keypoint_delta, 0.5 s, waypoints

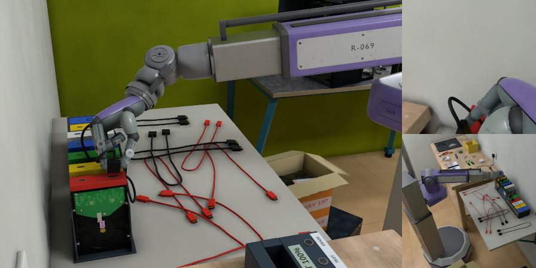R -152 413 741, 13 74 -66, -96 -8 -27, 2, tips 15 32 122, 15 65 123, 7 32 70, -8 29 63, -17 31 56. Base. Camera 604, 1 43 90, 100 -2 0

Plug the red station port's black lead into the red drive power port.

R503499493489516517498517519t503523491i503479494m500500500r500500499l501500501 B500500500
